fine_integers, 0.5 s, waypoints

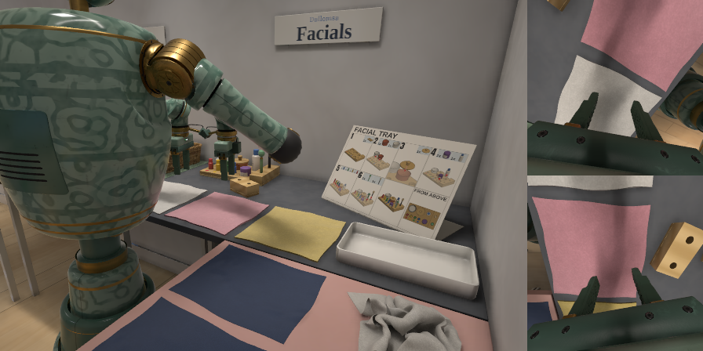R 356 -228 118, 0 -1 -100, 100 1 0, 54. L 357 -51 122, 0 1 -100, -100 -1 0, 55. Base. Camera -597 -617 448, 92 25 -31, 27 -96 1
35559,-22756,11839,22131,22274,-133,5440,35726,-5067,12189,-22311,22087,81,5499,0,0,0

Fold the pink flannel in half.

35552,-22681,11862,22124,22266,-150,5440,35715,-4991,12200,-22316,22090,59,5499,-1083,766,-2093
